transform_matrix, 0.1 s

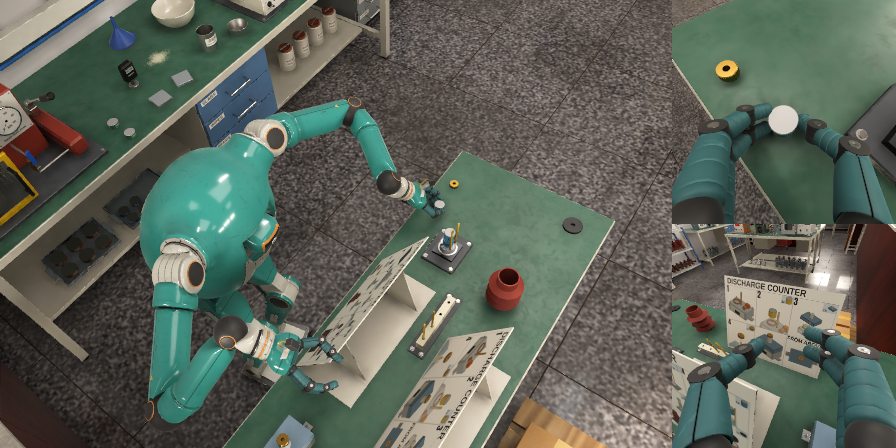R 519 -344 337, 89 13 -44, 15 -99 1, 42, tips 0 -30 145, 12 30 147, -12 29 146. L 559 379 25, 58 39 -72, 53 -85 -2, 26, tips 0 22 145, 12 -21 147, -12 -21 147. Base. Camera 783 -717 1531, -28 50 -82, 92 38 -8
right matrix: 0.432 0.147 0.890 0.519 0.070 -0.989 0.130 -0.344 0.899 0.006 -0.437 0.337; gripper: 0.042; thumb: 0.000 -0.030 0.145; index: 0.012 0.030 0.147; middle: -0.012 0.029 0.146
left matrix: 0.616 0.532 0.582 0.559 0.367 -0.847 0.386 0.379 0.697 -0.024 -0.716 0.025; gripper: 0.026; thumb: 0.000 0.022 0.145; index: 0.012 -0.021 0.147; middle: -0.012 -0.021 0.147
base: 0.000 0.000 0.000

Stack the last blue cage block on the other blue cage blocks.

right matrix: 0.432 0.147 0.890 0.519 0.070 -0.989 0.130 -0.344 0.899 0.007 -0.437 0.337; thumb: 0.000 -0.031 0.145
left matrix: 0.622 0.517 0.588 0.559 0.356 -0.856 0.376 0.376 0.697 -0.024 -0.716 0.048; gripper: 0.011; thumb: 0.000 0.011 0.142; index: 0.012 -0.014 0.145; middle: -0.012 -0.014 0.145
